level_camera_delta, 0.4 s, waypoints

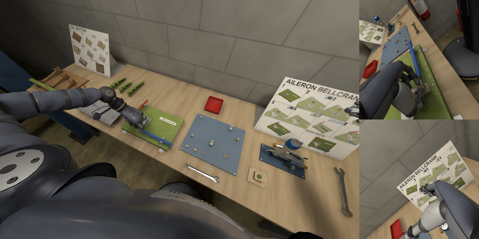R 486 254 212, -49 43 76, 87 29 40, 96, tips 15 -12 123, 21 106 124, 4 106 125, -13 107 122, -28 104 102. L -230 569 334, 0 100 0, -93 0 38, 3, tips 19 -34 107, 18 -58 109, 6 -45 62, -10 -43 56, -22 -42 51. Base. Head 17 56. Camera 613, 0 83 56, 100 0 0

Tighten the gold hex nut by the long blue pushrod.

R500500500500499500500 L500502499499500500505t500504501i500496500m500501501r500501500l500500500 B500500500
